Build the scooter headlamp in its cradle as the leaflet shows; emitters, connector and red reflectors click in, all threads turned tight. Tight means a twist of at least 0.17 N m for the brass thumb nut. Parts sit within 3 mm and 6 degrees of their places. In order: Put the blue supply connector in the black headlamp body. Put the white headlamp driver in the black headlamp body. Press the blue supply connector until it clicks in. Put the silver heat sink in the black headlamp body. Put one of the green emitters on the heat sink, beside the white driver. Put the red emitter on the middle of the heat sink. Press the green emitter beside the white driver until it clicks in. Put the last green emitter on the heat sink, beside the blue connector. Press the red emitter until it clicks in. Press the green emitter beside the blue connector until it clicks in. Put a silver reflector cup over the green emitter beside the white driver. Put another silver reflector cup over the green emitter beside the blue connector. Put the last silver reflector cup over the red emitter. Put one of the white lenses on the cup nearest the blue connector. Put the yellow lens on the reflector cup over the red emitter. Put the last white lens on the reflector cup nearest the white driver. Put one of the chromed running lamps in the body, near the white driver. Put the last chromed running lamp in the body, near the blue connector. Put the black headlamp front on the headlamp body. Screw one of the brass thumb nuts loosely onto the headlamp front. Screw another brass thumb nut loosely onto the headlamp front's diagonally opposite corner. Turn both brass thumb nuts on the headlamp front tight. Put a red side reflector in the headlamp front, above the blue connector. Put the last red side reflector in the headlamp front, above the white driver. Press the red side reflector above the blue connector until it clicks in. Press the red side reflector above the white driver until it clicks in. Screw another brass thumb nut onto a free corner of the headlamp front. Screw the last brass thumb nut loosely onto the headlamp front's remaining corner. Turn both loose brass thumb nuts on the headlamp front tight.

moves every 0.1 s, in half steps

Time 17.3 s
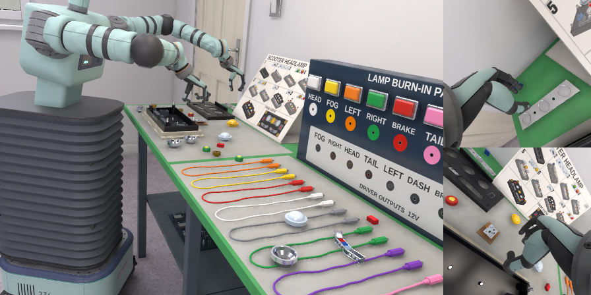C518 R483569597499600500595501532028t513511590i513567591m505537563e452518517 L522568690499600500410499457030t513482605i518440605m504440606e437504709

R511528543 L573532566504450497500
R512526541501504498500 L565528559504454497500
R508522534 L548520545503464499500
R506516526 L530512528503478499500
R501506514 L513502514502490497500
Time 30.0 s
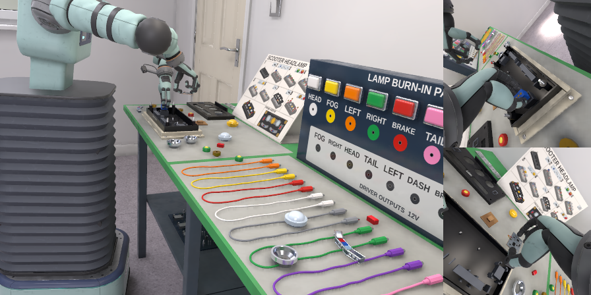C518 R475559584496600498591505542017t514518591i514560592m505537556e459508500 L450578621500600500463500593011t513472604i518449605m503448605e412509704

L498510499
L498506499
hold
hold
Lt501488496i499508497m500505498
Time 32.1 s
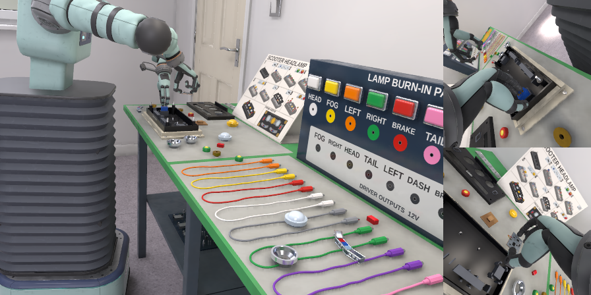C518 R474559584496600498591505542017t514518591i514560592m505537556e459508500 L448576625500600500463500593022t512478604i518443605m503443605e409506707

L498510499
L498512499
L498516499
L497520501i500497501m501497501
Lm501496502
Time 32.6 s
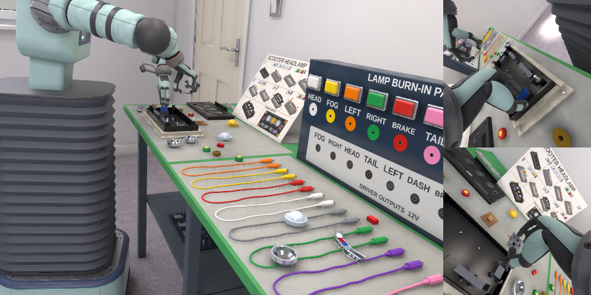C518 R474559584496600498591505542017t514518591i514560592m505537556e459508500 L448577624501600499463501593019t512478604i517446604m503446604e409507707

Li500495502
Li501495503m500495503
Li501494503m500494503
R498498499 L498514503t500503500i501491503m500491503
R498508492 L496496503i501490502
R498518483 L499476502i501490502m500490502
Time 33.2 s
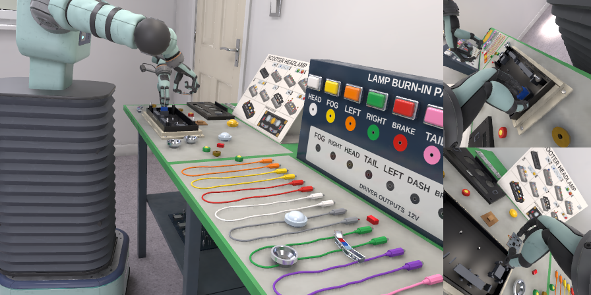C518 R474560583496600498591505542017t514518591i514560592m505537556e459508499 L448577625500600499463501593026t512480604i518442606m504441606e408507707

R497528473499502502500 L510466506503494499500i500493501m500495501
R494534465 L520468518503484499500i500502499m500502499
R493538464 L544480541502470501500i499504499m500504499
R494538465500502500500 L566492562500456500500i500505499m500504499
R495540468 L579500572500448500500
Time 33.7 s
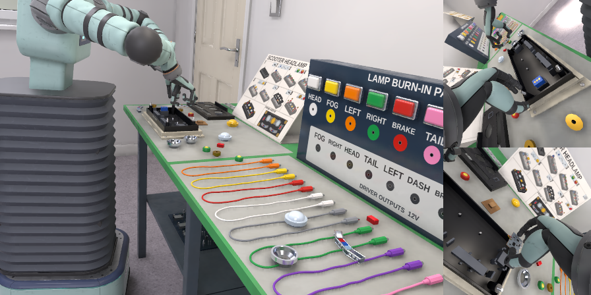C518 R473570575495600498591506541017t514518591i514560592m505537556e454514492 L458571633500600500444500583029t512481604i518440606m504439606e406502709

R495538468499502502500 L582506575500446500500
R497530473 L583506574501446498500
R497522480 L581506573501446498500
R497510489 L580506574501446498500
R497500496 L580508574501446498500
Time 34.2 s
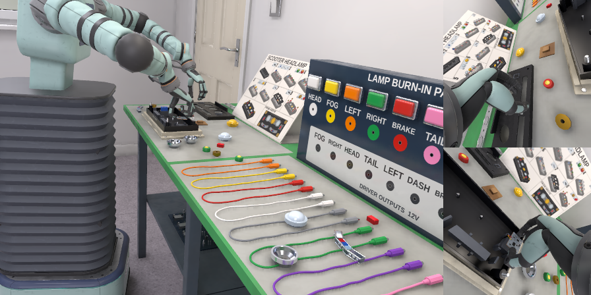C518 R473577569494600497591507540017t514518591i514560592m505537556e451517487 L479573651499600500413499550028t512481604i518441606m504440606e407504708

L583508574501446498500
R498498499 L583508574503446499500
L583506574503446499500
L583506574501446498500
L581506573502446497500e554516457
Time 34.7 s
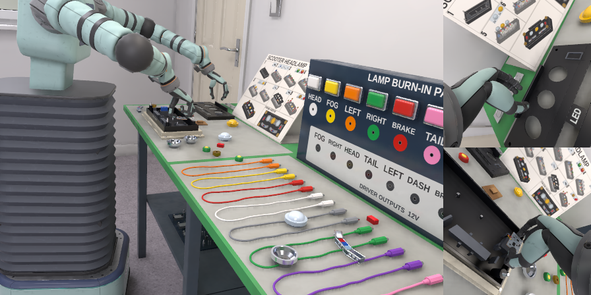C518 R473578569494600497591507540017t514518590i514560592m505537556e450517487 L505576674499600499400499496028t512481604i518441606m504440606e416509701

L579506572504448497500
L566504558503456499500
L547502542503466499500
L524500523503482499500
L506496506
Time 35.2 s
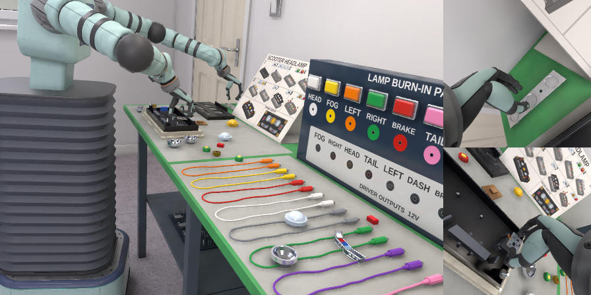C518 R473578569494600497591507540017t514518591i514560592m505537556e450517487 L520578688499600500407499462028t512481604i518441606m504440606e428512690

hold
L497496498501500498500
hold
L498498499
Lm500501500
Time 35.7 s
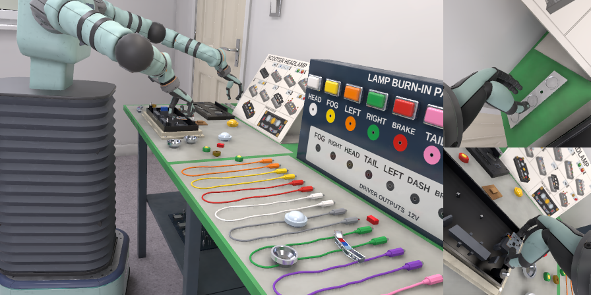C518 R473578569494600497591507540017t514518590i514560592m505537556e450517487 L520578688500600500408500462028t512481604i518441606m504440606e428512690

Lt500503501i499495501m500504498
Lt501512502i498486502m500515488
Lt500522501i496476500m501522472
Lt501525498i496476497m501517467
Lt500519497i496483496m501508473
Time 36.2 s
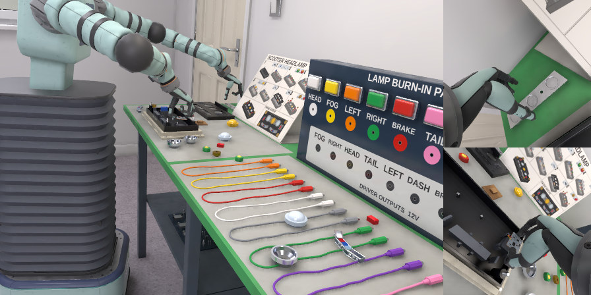C518 R473578569494600497591507540017t514518590i514560592m505537556e450517487 L520578688500600500408500462051t513503605i514416606m505462575e428512690

Lm501502483
hold
Lm500501495
Lt500494501i500503501
R498502499 L498502499t500488501i500509502
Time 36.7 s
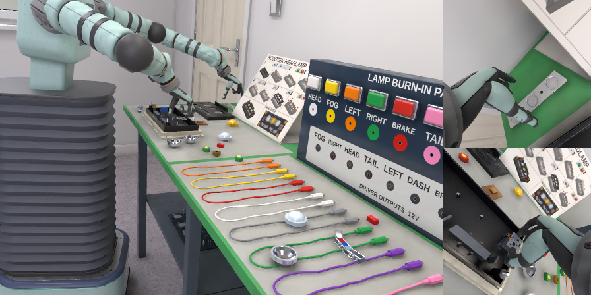C518 R473578569494600497591507540017t514518590i514560592m505537556e450517487 L520578688500600500408500462059t512509604i512411604m505464563e428512690

R500506500 L498506499t500485501i500511502
R500506500 L498512499t500488500i500512500
R497506501 L498518499t500496500i500510500
R497508501 L499524497t500499500i500500499
R498508499 L498526499t500492500i500503500m500500499
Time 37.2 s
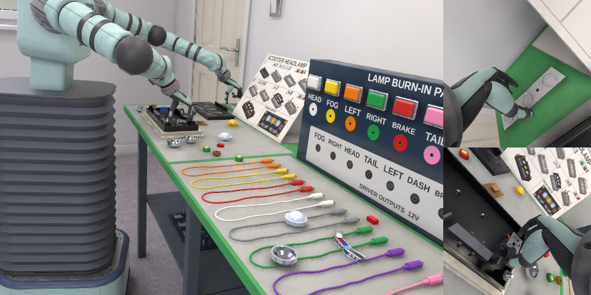C518 R473580569494600497591507540017t514518591i514560592m505537556e450519487 L521584688499600500408499462038t513495605i513426605m505464563e429515687

R498510499 L497524498t500497500i500501500m501500500
R498510499 L497520498t500497500i500505500
R498508499 L497516498t501491499i501512499m500500498
R498504499 L497510498t500499500i500501500m499500500
R498502499 Lt500503500i500499500
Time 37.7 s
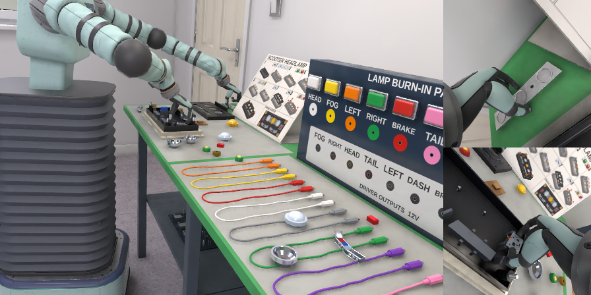C518 R473583569494600497591507540017t514518591i514560592m505537556e450521487 L521588688500600500408500462027t513488604i513433605m505464561e430518685

L498504499m500500501
Lt500506500i500496500
Lt500506500
Rt499502500i500497499 Lt500499500i500502500
Rt500501500i500499500 Lt500491500i500505500
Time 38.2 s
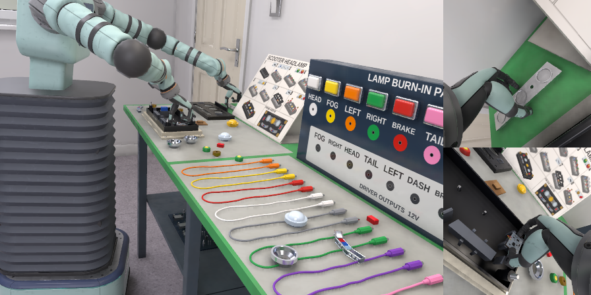C518 R473583569494600497591507540017t514518591i514560592m505537556e449521488 L521589688500600500408500462031t513492604i513432605m505464562e430519684

Rt500499500i500501500 L496504500t500488500
Rt500498500i500502500
Rt500497500i500503500 Lt500495500i500505500
Rt500497500i500504500m500500501 Lt500496499i500505500
Ri499503500m500500504 Lt500495499
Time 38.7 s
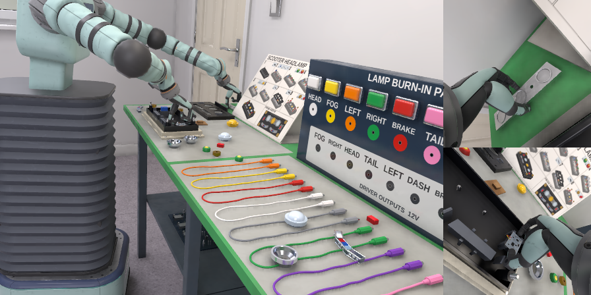C518 R473583569494600497591507540022t514515591i514563592m505537557e449521488 L521588687500600500408500462023t512485605i512437605m505464562e430519684

Rm500500505 Li500505500
Lt501497500i501503500
L496504500500498500500t501491499i501509499m500500498
Rm500500501 Lt501485497i502516496m500500497
Lt501483496i502517496
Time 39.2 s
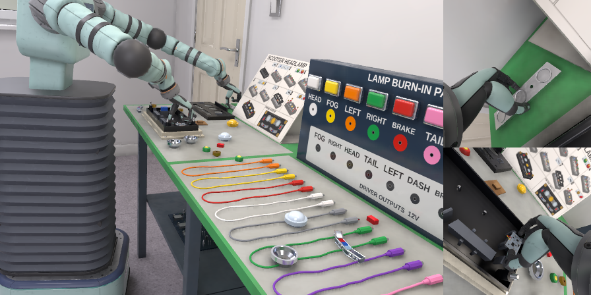C518 R473583569494600497591507540023t514515591i513564592m505537561e449521488 L521588687500600500408500461019t512483604i513439605m505464561e430519685

R498494499 L497502501t502481496i502518496m500500497
R497476501 L497482501t502482496i502517496m500500497
R499456502 L496460500
R500444500 L495434502m500500497
R497442498e513460498 L489420503
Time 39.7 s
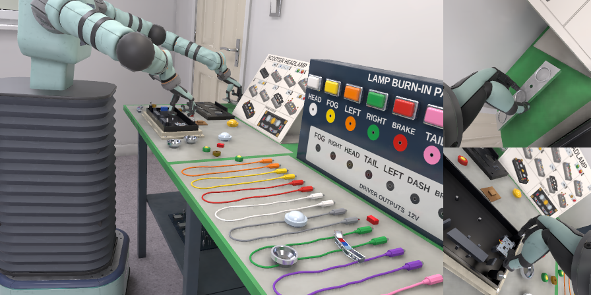C518 R473574569494600497591507540023t514514591i513564592m505537562e451516487 L521579688500600500408500461018t513482604i512439605m505464556e428515689

R497450496m500500501 L479430504
R501464494 L473452508m500500498e482470529
R506478490 L468480505
R509488484 L463500496
R516496472501500498500 L458506469m500499499
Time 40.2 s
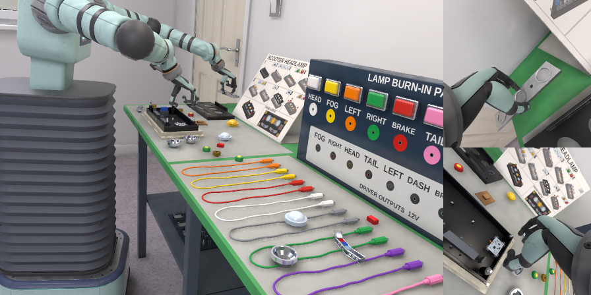C518 R475567566494600497591507540023t514514591i513564592m505537562e451510484 L512573688500600500408500461018t513482604i512439605m505464554e422508697

R521502462 L454502440
R525508452 L453498416
R530514446502502497500 L454496398
R530516446 L455494388
R532514447 L455492383499502502500e522506480
